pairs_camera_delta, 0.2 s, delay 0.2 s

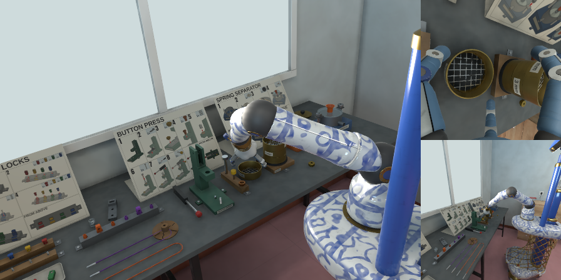R 163 67 1409, 24 34 91, 88 -46 -6, 131, tips 0 -74 146, 63 36 147, -64 36 147. Base. Camera 828, -11 -88 -47

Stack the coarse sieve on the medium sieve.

position x=+3 y=+22 z=+28 rotation rx=+0.0 ry=-0.2 rz=+0.1 thumb thumb_x=+0 thumb_y=+0 thumb_z=+0 index index_x=+0 index_y=+0 index_z=+0 middle middle_x=+0 middle_y=+1 middle_z=+0
